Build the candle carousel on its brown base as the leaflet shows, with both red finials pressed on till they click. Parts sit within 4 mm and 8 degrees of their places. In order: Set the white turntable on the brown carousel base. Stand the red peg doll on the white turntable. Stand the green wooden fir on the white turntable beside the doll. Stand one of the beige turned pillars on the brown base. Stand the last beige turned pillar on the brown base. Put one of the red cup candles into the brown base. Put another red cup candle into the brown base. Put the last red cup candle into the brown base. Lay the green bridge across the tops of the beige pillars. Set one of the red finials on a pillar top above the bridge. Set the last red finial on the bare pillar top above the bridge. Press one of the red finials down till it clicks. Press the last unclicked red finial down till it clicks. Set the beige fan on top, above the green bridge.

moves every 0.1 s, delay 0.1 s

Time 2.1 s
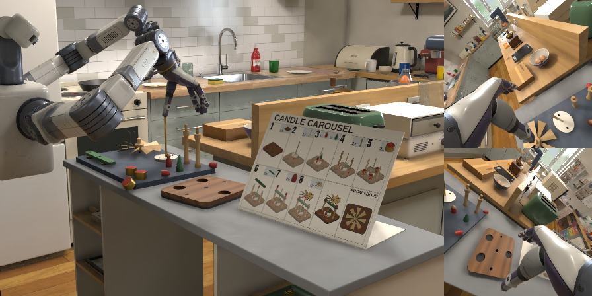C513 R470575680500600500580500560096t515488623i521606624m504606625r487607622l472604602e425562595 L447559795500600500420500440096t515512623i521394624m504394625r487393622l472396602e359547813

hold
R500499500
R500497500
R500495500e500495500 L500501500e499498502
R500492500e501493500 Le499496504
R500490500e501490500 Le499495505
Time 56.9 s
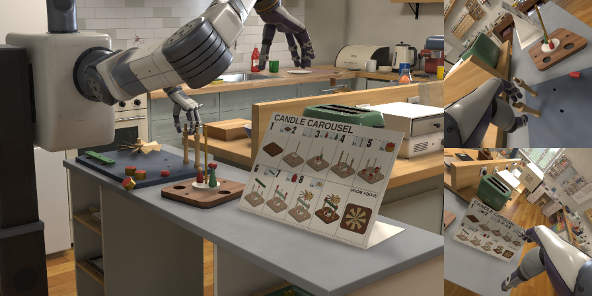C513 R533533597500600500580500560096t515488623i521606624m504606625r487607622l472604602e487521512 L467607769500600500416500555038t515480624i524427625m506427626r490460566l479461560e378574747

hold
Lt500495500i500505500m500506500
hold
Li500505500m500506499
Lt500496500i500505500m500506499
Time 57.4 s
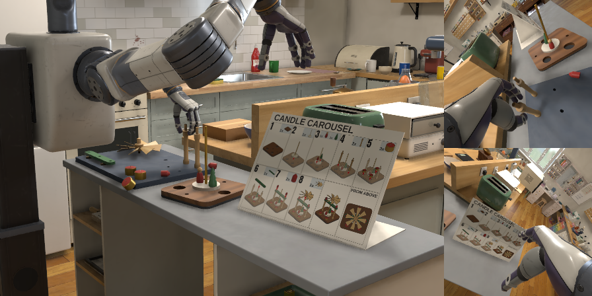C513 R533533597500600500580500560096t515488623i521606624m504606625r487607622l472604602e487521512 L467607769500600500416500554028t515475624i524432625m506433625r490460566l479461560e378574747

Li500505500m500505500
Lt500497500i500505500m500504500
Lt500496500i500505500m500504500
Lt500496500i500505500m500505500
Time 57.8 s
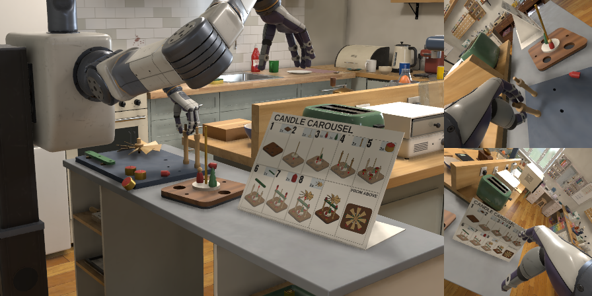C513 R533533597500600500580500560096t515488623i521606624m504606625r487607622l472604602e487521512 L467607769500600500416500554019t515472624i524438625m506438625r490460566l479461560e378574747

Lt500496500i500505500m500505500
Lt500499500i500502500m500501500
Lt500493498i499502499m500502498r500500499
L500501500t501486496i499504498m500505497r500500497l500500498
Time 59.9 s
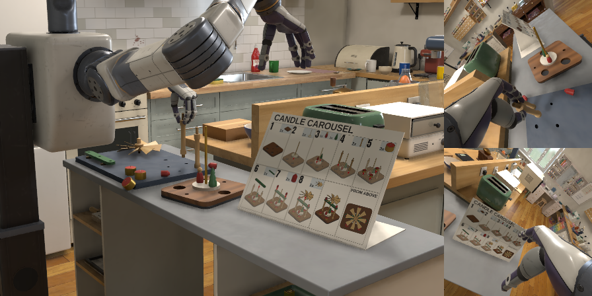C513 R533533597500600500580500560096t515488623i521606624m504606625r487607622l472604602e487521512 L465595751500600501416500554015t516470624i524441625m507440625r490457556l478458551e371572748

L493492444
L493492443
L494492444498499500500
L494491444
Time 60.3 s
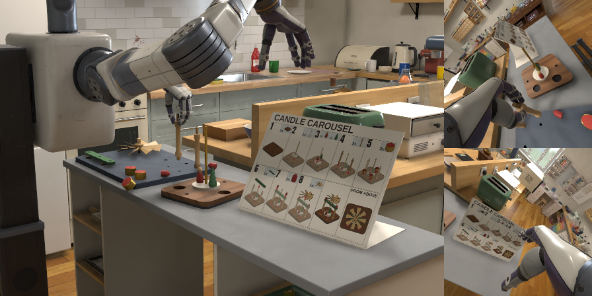C513 R533533597500600500580500560096t515488623i521606624m504606625r487607622l472604602e487521512 L462591729500600501416500554015t516470624i524441625m507440625r490457556l478458550e368574747

L494491443
L496493444
L500497446
L506502447
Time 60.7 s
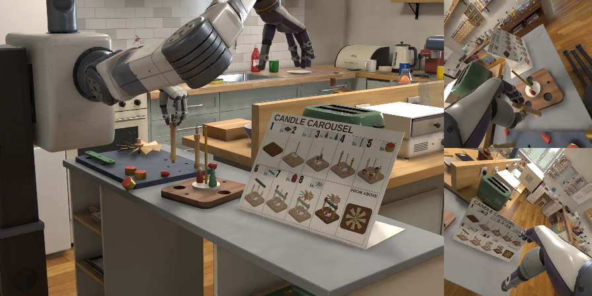C513 R533533597500600500580500560096t515488623i521606624m504606625r487607622l472604602e487521512 L460588706500600500415501553015t516470624i524441625m507440625r490457556l478458550e373576746

L513507450500499500500
L519512452
L524516453499499500500
L524519459
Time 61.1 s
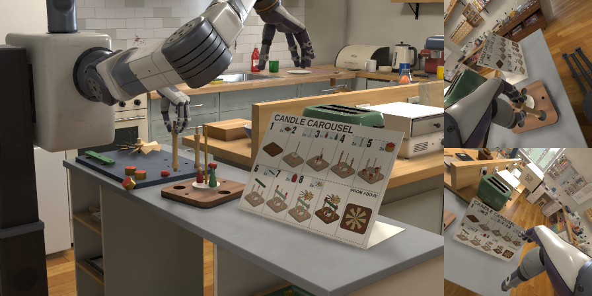C513 R533533597500600500580500560096t515488623i521606624m504606625r487607622l472604602e487521512 L465591687500600499415500552015t516470624i524441625m507440625r490457556l478458550e388582741

L519521469
L512520481500500499500
L505516492
L501511498
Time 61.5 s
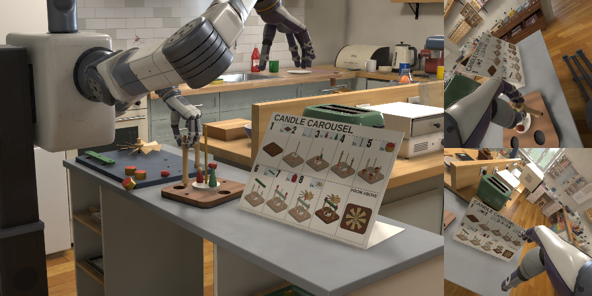C513 R533533597500600500580500560096t515488623i521606624m504606625r487607622l472604602e487521512 L472599675500600499414501552015t516470624i524441625m507440625r490457556l478458550e395587736

hold
hold
hold
L500502501
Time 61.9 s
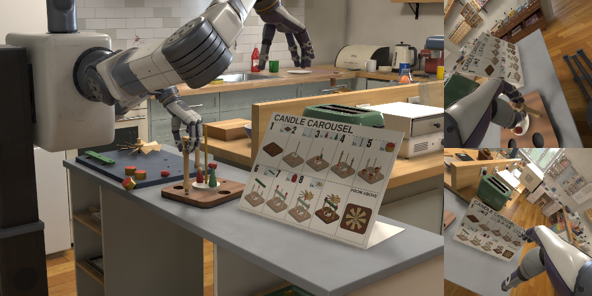C513 R533533597500600500580500560096t515488623i521606624m504606625r487607622l472604602e487521512 L472601675501600499414501552015t516470624i524441625m507440625r490457556l478458550e394588736

L500504501
L500507501501500500500
L500508500
L500507500
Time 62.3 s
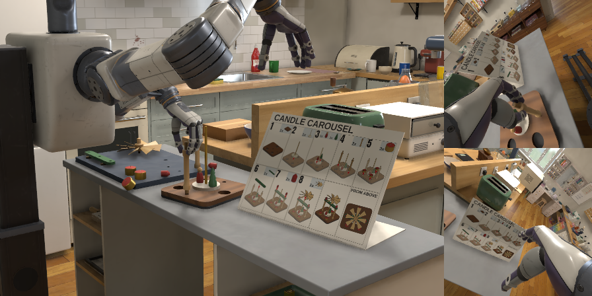C513 R533533597500600500580500560096t515488623i521606624m504606625r487607622l472604602e487521512 L472603676501600499414501552015t516470624i524441625m507440625r490457556l478458550e393589735

L500504500
L500502500
hold
hold
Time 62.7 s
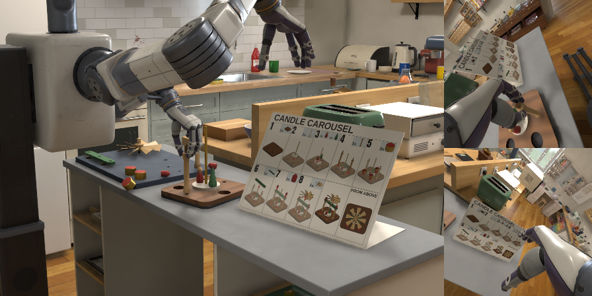C513 R533533597500600500580500560096t515488623i521606624m504606625r487607622l472604602e487521512 L472605676501600500414501552015t516470624i524441625m507440625r490457556l478458550e392589735

hold
L500503500t501492498i499504499m499504498
L500505500t499500500i500501500m500501500
Lt500502500i500498500m500498500
Lt500504500i500496500m501496500
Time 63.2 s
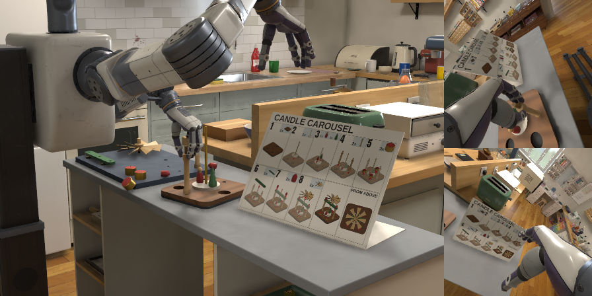C513 R533533597500600500580500560096t515488623i521606624m504606625r487607622l472604602e487521512 L472606676501600500414501552017t515471625i524440626m506440626r490457556l478458550e392590735

Lt500508500i500489500m500488500r500501502l500501501
Li500489500r500504503l500501503
Lt500503500i500493500m499494500r500502506l501502506
Lr500501504l500500504
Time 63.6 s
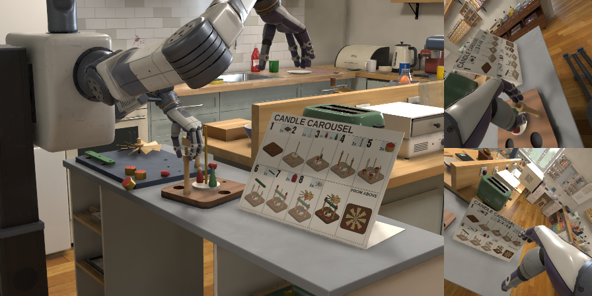C513 R533533597500600500580500560096t515488623i521606624m504606625r487607622l472604602e487521512 L472606676501600500414501552035t515479625i524429626m507429626r490460558l478460552e392590735

L500499500t500501500i500498500m500498500r500500503l500501502
L500496500m500498500r500500502l500500502
L500490500r500500502
L499482500r500500502
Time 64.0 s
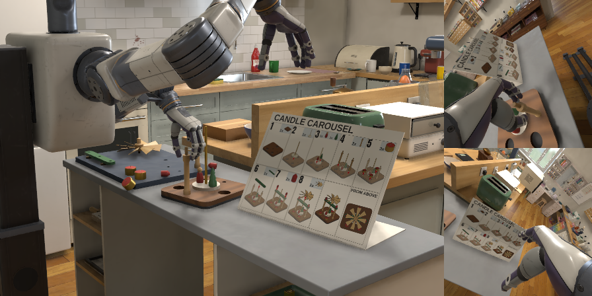C513 R533533597500600500580500560096t515488623i521606624m504606625r487607622l472604602e487521512 L472605676501600500414501552038t515479624i524427626m506427626r490460562l478460557e393589735

L495474501r500500502l501500502
L487469501r500500502
L479467504r500500502
L474468509l500500501
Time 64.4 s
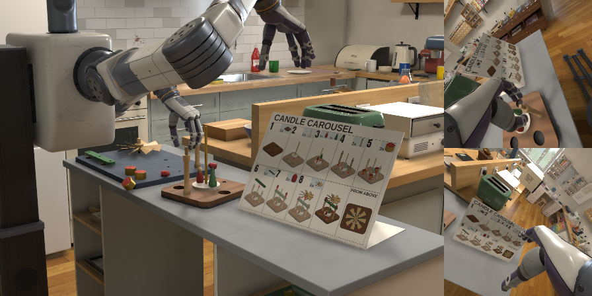C513 R533533597500600500580500560096t515488623i521606624m504606625r487607622l472604602e487521512 L469595676501600500414501552038t515479625i524427626m506427626r490460565l479460559e394584738

L478474518
L489486531500501501500
L500496543
L508504551
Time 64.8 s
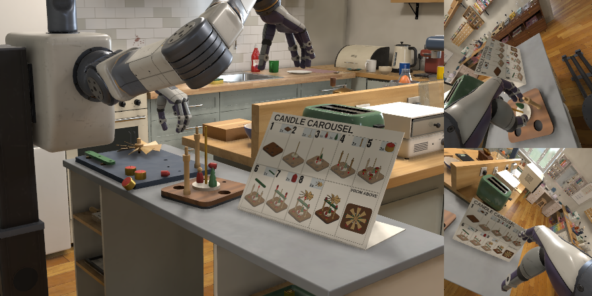C513 R532533597500600500580500560096t515488623i521606624m504606625r487607622l472604602e487521512 L462586685501600500415501552038t515479625i524427626m506427626r490460566l479461559e386579744

L512506555
L513507555500501500500
L512507555
L512508555
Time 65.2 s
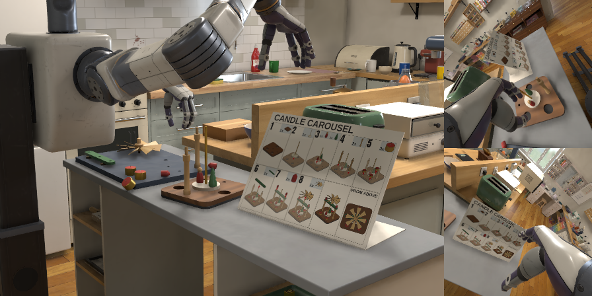C513 R533533597500600500580500560096t515488623i521606624m504606625r487607622l472604602e487521512 L467588706501600499415501553038t515479625i524427626m506427626r490460566l479460559e378576746

L512508556
L513507555501500500500
L512507555
L512507554501501500500
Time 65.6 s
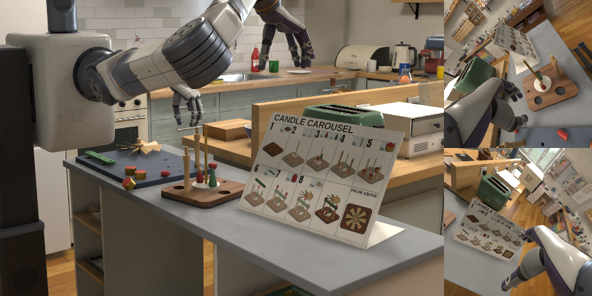C513 R533533597500600500580500560096t515488623i521606624m504606625r487607622l472604602e487521512 L471591728500600500415500553038t515479625i524427626m506427625r490460566l479460559e378575747

L512507554
L512508553
L510510545
L506513528
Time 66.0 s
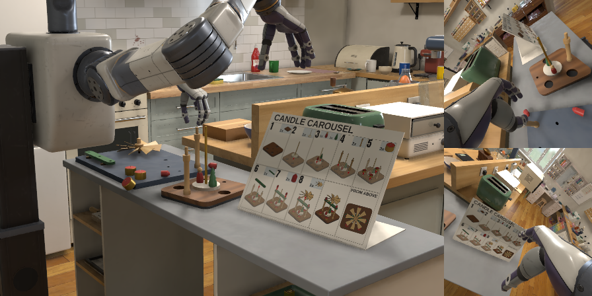C513 R533533597500600500580500560096t515488623i521606624m504606625r487607622l472604602e487521512 L475594747500600500416500554038t515479625i524427626m506427625r490460566l479460559e382573747

L503513512
L501508502
hold
hold
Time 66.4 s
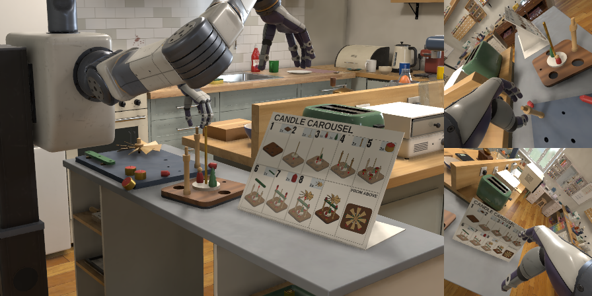C513 R533533597500600500580500560096t515488623i521606624m504606625r487607622l472604602e487521512 L477598754500600500416500554038t515479625i524427626m506427625r490460566l479460559e384573747

hold
L500504500
L500507500
L499512500
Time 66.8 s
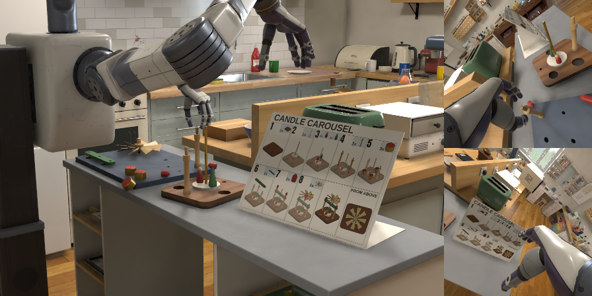C513 R533533597500600500580500560096t515488623i521606624m504606625r487607622l472604602e487521512 L477600754500600500416500554038t515479625i524427626m506427625r490460566l479460559e384574747

L500515500500501501500
L500516500
L500515500
L500511500
